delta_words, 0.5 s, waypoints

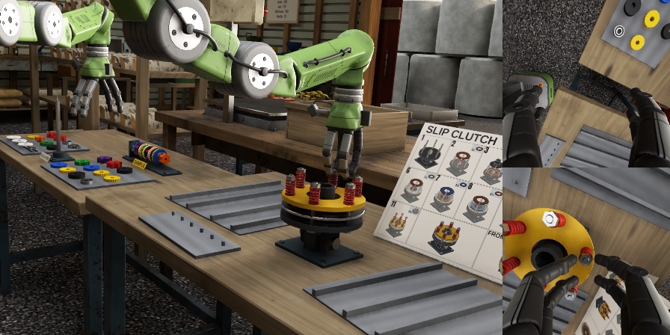R 211 261 1184, 0 100 0, 49 0 87, 24, tips 19 -20 147, 18 20 146, -18 20 147, -18 -20 146. L -427 214 1585, 0 100 0, 46 -1 89, 126, tips 19 74 147, 18 -74 147, -18 -74 146, -18 74 147. Base. Camera 1250, 1 22 98, 100 -6 0

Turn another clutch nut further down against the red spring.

R left 2 away 20 tipaway 1 ccw 66t500500500i500500500m500500500r500500500 L right 0t500499501i500501500m500500500r500501499 B500500500
